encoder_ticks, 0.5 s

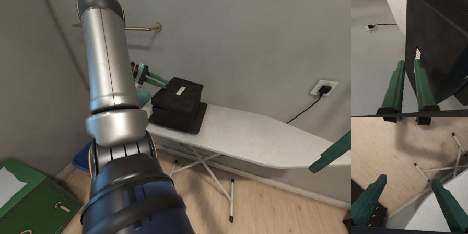R joints 123 5 -85 84 -57 100 -97, 346 36 1193, 0 0 -100, 0 100 0, 80. L joints -9 134 -84 82 -116 -85 -43, 275 631 1113, 84 -27 -47, -45 16 -88, 15. Torso joints 372. Camera 75 77 1402, 32 69 -64, 91 -42 0
3451,2107,1077,3005,1395,3184,947,80,1943,3569,1088,2986,726,1079,1559,15,372

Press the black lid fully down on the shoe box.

3450,2107,1076,3006,1395,3184,947,80,1704,3511,1353,2753,677,1137,1725,0,372
